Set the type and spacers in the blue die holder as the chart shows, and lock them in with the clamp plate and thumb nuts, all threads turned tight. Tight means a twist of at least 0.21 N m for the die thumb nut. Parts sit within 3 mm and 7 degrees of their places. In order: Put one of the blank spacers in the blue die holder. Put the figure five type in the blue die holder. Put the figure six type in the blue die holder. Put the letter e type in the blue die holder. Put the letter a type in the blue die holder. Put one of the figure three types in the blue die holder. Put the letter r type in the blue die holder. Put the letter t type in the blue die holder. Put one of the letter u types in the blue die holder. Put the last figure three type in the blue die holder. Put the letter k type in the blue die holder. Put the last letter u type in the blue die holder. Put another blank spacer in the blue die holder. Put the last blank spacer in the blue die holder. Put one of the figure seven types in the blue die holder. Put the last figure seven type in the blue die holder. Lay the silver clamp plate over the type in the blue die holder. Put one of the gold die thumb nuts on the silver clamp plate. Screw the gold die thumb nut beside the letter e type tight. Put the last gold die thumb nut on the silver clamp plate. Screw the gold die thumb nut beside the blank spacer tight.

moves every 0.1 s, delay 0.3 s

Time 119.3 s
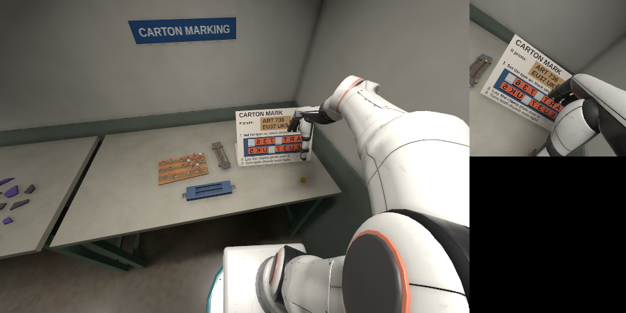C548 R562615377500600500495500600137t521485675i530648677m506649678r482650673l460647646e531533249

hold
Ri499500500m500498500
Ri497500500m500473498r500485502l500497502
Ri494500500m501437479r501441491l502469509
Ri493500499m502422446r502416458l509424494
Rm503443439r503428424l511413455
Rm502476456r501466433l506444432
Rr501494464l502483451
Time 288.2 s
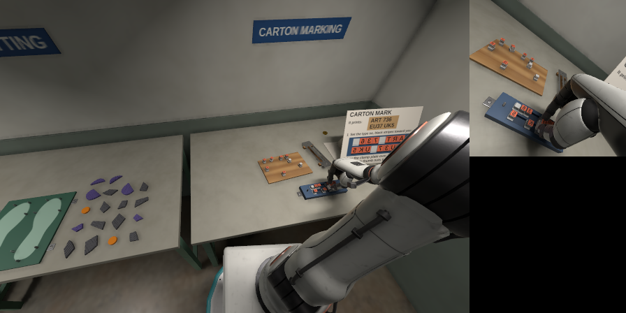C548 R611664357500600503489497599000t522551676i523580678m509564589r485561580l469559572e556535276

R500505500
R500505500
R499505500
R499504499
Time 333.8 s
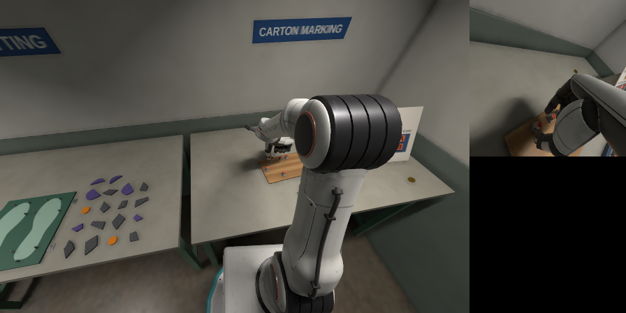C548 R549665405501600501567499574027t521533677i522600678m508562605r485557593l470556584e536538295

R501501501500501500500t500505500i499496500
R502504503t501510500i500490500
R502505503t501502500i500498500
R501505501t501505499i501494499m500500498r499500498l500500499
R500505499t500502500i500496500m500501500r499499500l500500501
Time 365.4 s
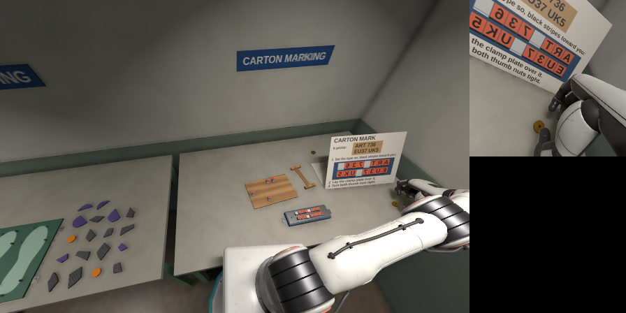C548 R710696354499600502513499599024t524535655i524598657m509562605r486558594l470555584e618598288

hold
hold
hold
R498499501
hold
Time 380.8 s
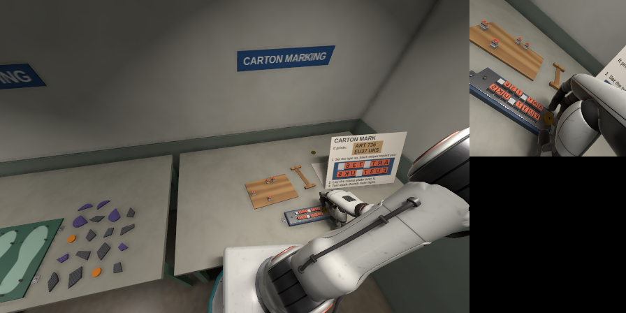C547 R610697337501600502480498598028t523532655i524600656m509562605r486557594l470556584e576543282

R514500499
R516500497i499496499
R516500493i499494499
R511500487i500492499
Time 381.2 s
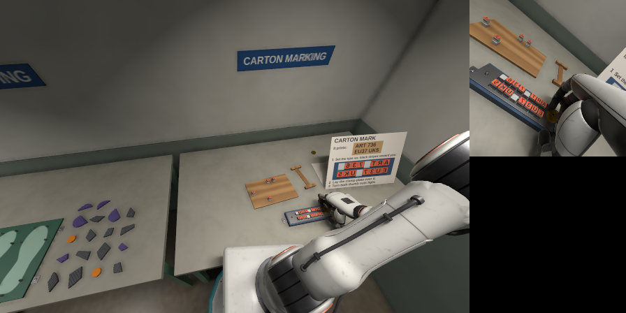C548 R612700337500600502480498598030t523532655i524604657m509562605r486557594l470555584e581546283

R506500482i501491498
R498501480i501491498
R491500481i501493498
R490493486i500497499
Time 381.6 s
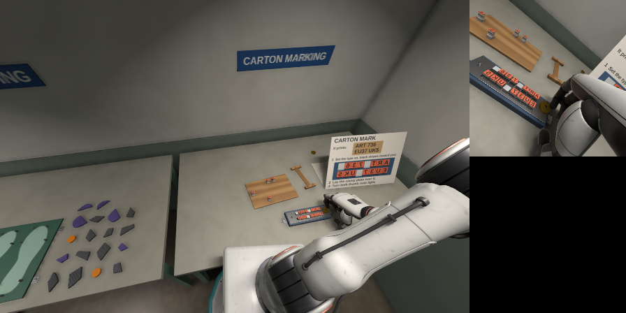C548 R618700335500600502481498598030t523532655i523605657m509562605r486557594l470555584e582546281

R491487494i499500500
R487487516i499503501
R480494534i499504501
R483506529
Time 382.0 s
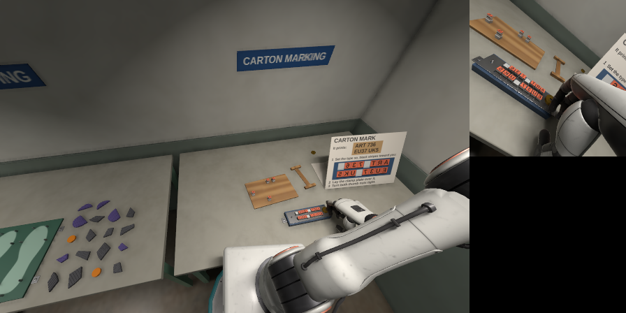C547 R616699328500600502481498598026t523532655i524596655m509562605r486557594l470555584e581545278

R490514514i500502500
R499511500
R506505494
R511501496
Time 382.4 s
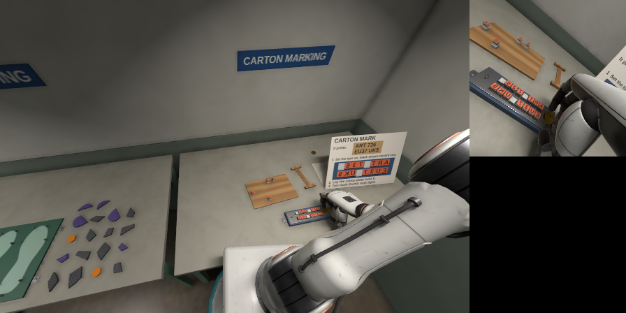C548 R610697337500600501480499598027t523533655i523599656m509562605r486557594l470555584e576543282

R514500499
R516501497i500496500
R516501493i500494500
R511501487
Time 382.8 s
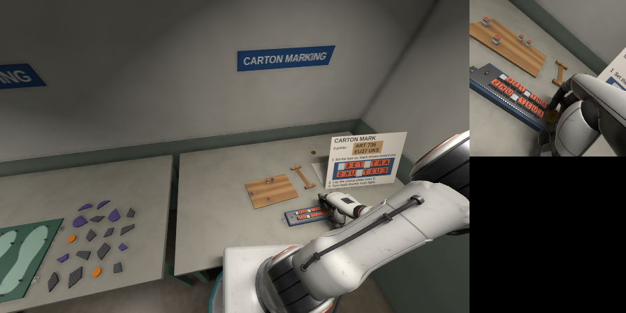C548 R612700337500600502480498598030t523532655i524604657m509562605r486557594l470555584e581546283

R506501482i501492499
R497501480i501492498
R491500481i501493498
R490493486i500497499
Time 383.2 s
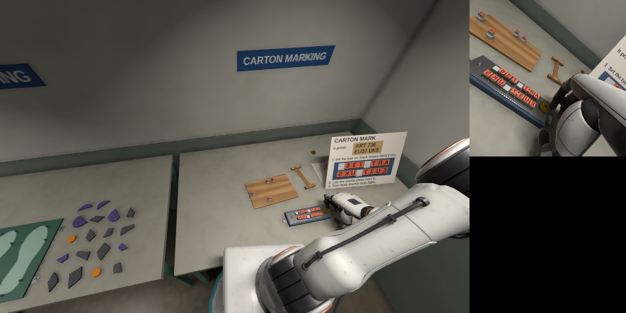C548 R618700335500600502481498598030t523532655i523604657m509562605r486557594l470555584e582547281

R492487494
R487488516i499503501
R480493533i499504501
R485497527
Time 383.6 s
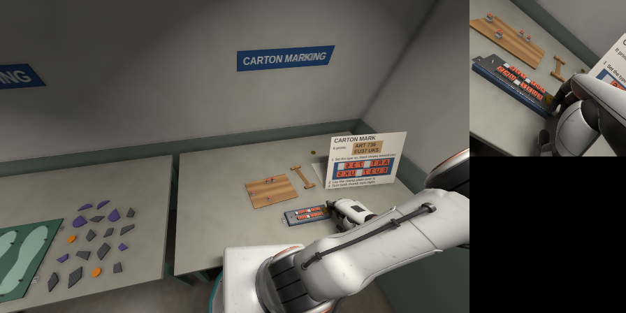C547 R616699328500600503481498598026t523532655i524596655m509562605r486557594l470555584e581545278

R495498509
Ri500501500
hold
R499501501
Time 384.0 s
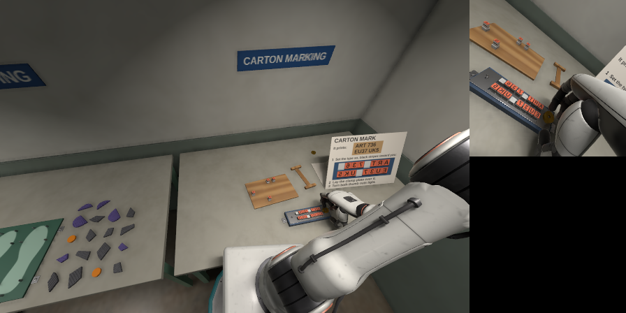C548 R611696336500600501480499598027t523533655i523600656m509562605r486557594l470555584e575542281

R496509504
R494516506501501501500
R499512501
R506505495
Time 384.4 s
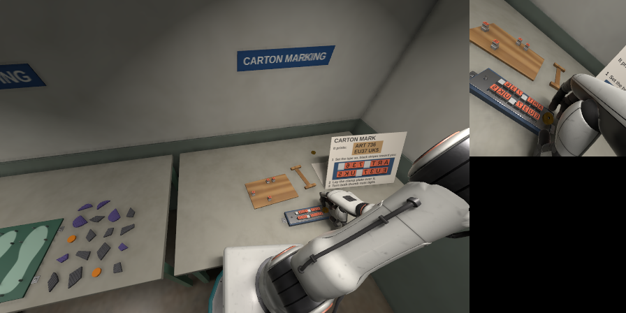C547 R611696337500600502480498598028t523532655i523600656m509562605r486557594l470555584e575542281

R511501496
R513500499
R515500497i500497500
R515500493i500495499
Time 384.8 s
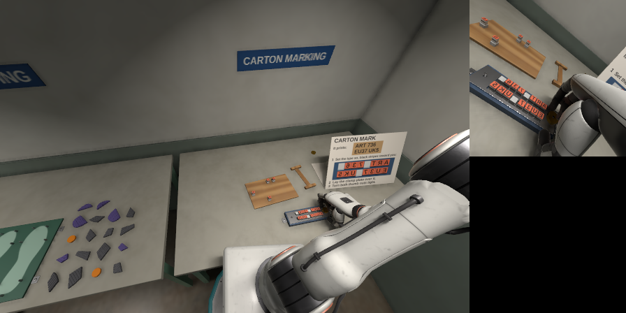C548 R610701337499600502481497598028t523532655i523601656m509562605r486557594l470555584e580545283

R511500487
R505500483i501493498
R498501480
R492500481i501493498
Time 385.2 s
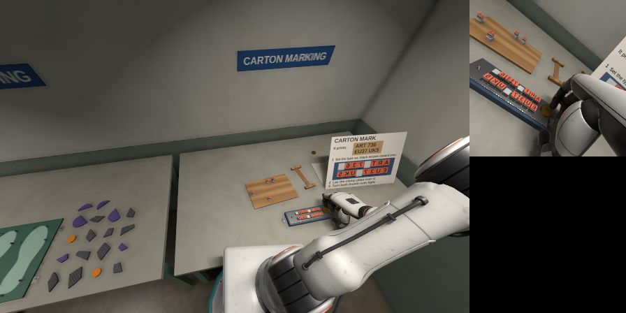C548 R616701337499600503481497598030t523532655i523605657m509562605r486557594l470555584e583547282

R489494485
R490487493i500498500
R486487515i500502501
R480494534i499503501
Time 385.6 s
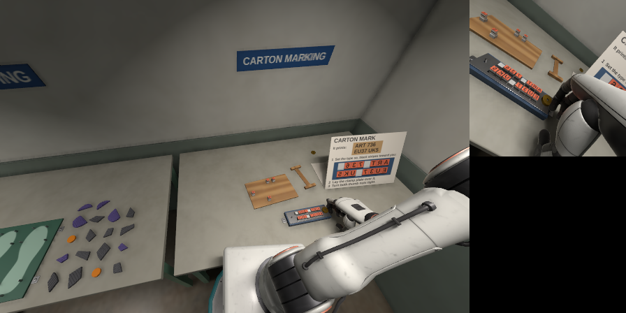C547 R618700330499600503482497598027t523532655i524598655m509562605r486557594l470555584e583546279

R483506529
R490513514
R499511501i500501500
R506505494
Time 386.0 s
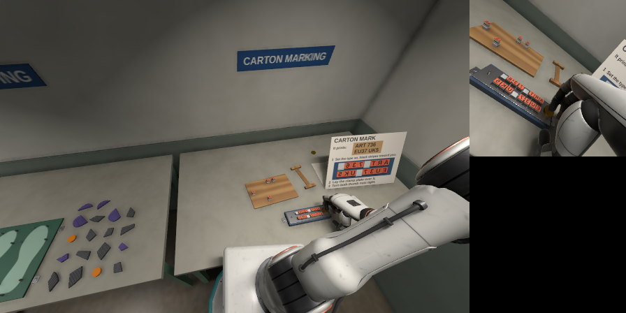C548 R611697337499600502481498598027t523533655i524599656m509562605r486557594l470555584e577543282

R511501496
R513501499i500499500
R515501497i500497500
R515500493i500496500
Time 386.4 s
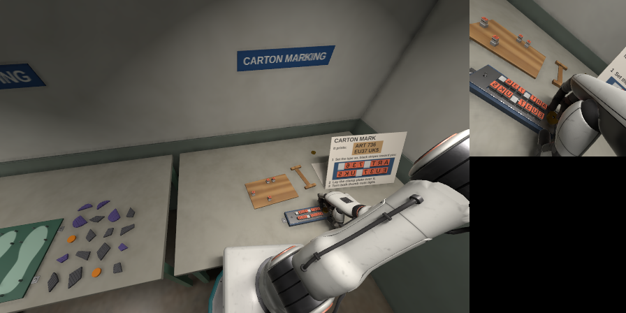C548 R610701337499600502481498598028t523533655i523601656m509562605r486557594l470555584e580545283

R511501487i500494499
R506501483i501493499
R498501481
R491500481i501493499
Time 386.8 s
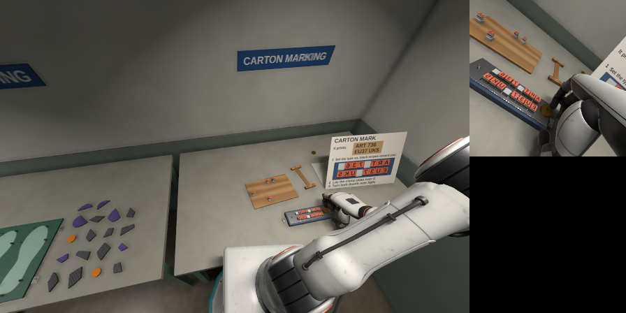C548 R616701337499600503481497598030t523532655i523605657m509562605r486557594l470555584e583547282

R489494485i500496499
R490488493
R486487515i500502500
R480493534i499503500
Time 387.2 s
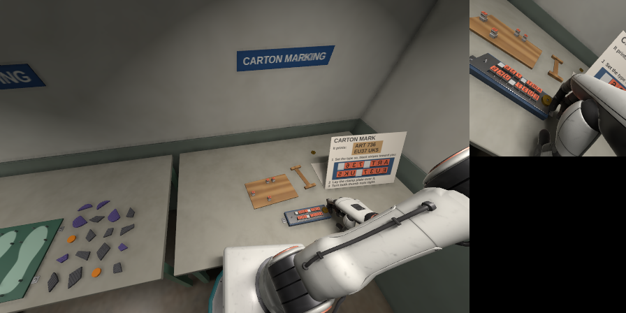C547 R618700330499600503482497598027t523532655i524598656m509562605r486557594l470555584e583546279

R483506529
R490514514i500502500
R499512501
R506505494
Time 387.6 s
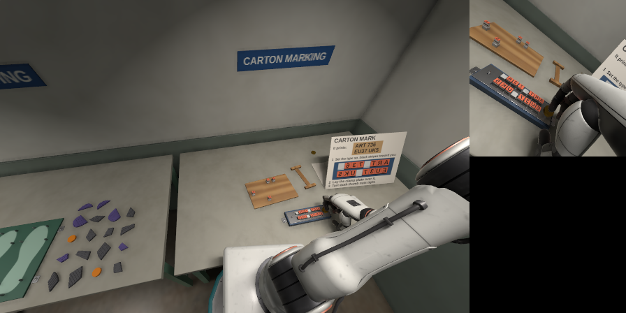C547 R612696335499600502482497598027t523533655i524598656m509562605r486557594l470555584e577543280

R511501495
R513500499
R515500498
R515501493i500495500
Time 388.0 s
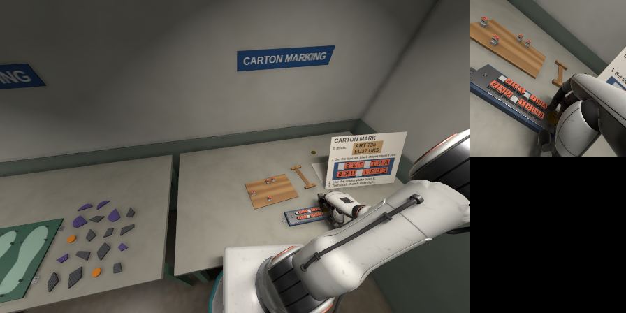C548 R610701337499600502481498598028t523533655i524602656m509562605r486557594l470555584e580545283

R511501487i500494500
R506501483i500493499
R498501481i501492499
R491500481i501493498
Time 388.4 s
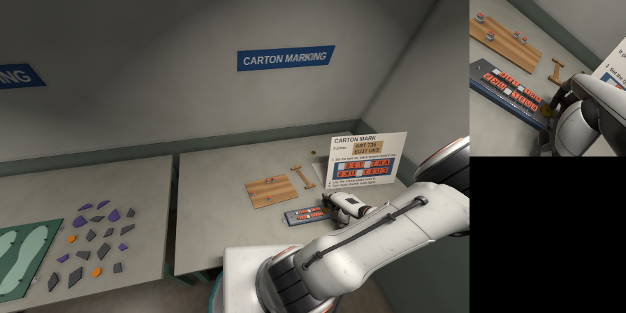C548 R616701337499600503481497598030t523533655i523605657m509562605r486557594l470555584e583547282

R489494485
R490488493
R487487515i499502501
R481492534i499504501
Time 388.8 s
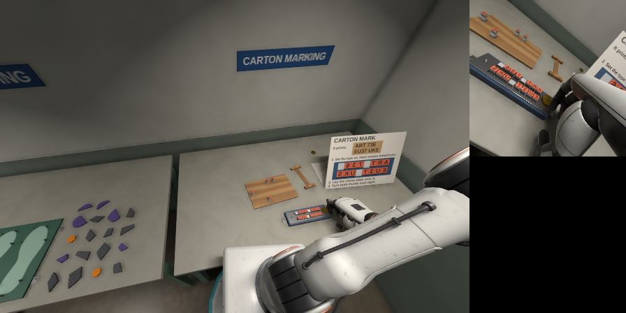C547 R617700329499600503482497598026t523532655i524597656m509562605r486557594l470555584e582545278

R485497527
hold
hold
hold
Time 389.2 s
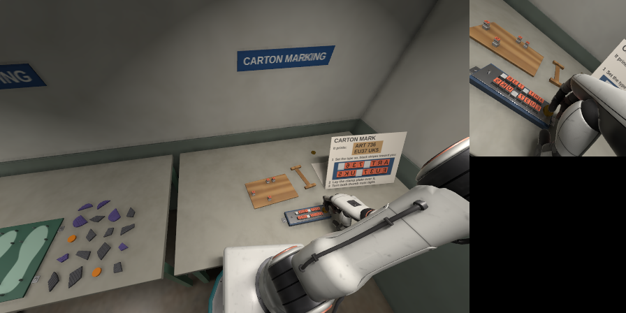C547 R612696335499600502482497598027t523533655i524598656m509562605r486557594l470555584e577543280

R496508504
R494515506
R499513501500499500500
R506506495
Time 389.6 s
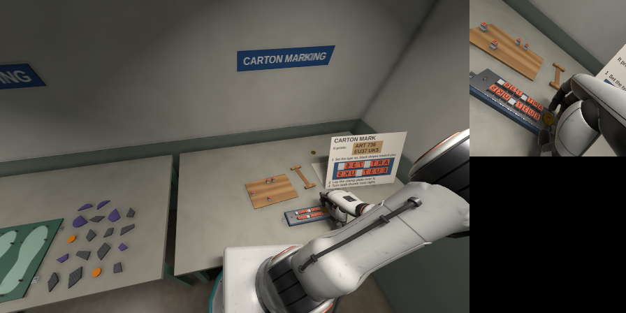C547 R611696337499600502481498598028t523533655i523600657m509562605r486557594l470555584e576543281

R511501496
R513500499
R515500497
R515500493i501496499
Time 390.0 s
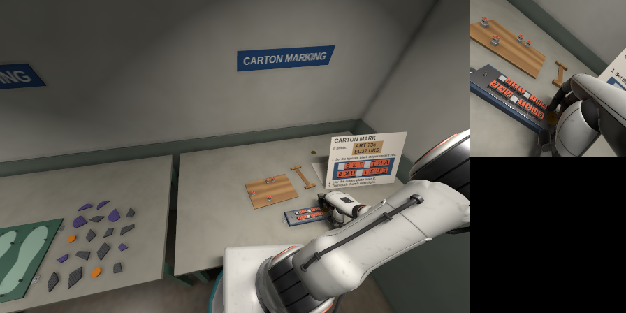C548 R611701337499600502481497598028t523533655i523601657m509562605r486557594l470555584e580546283

R511500487i501495499
R505500483i501494498
R498500481i501493498
R492500481i501493498
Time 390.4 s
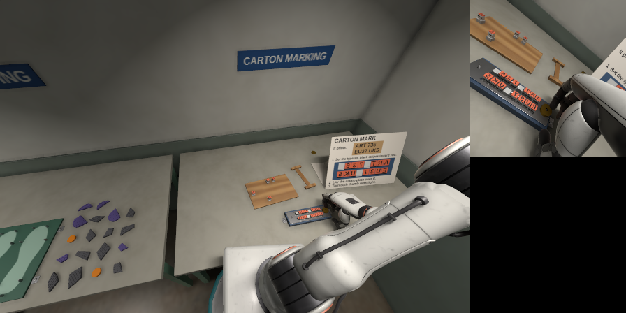C548 R617701337499600503481497598030t523533655i523604657m509562605r486557594l470555584e583547282

R490494485
R491487493
R486487515i500502501
R480494534i499503501
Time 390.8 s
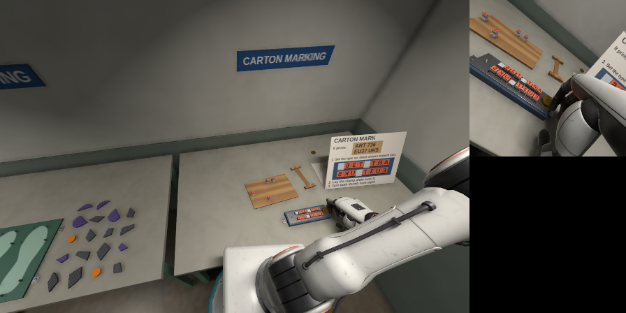C547 R618700330499600503481497598027t523532655i524598655m509562605r486557594l470555584e583546279

R482506529i499503501
R489513514
R498511501i500501500
R505505495
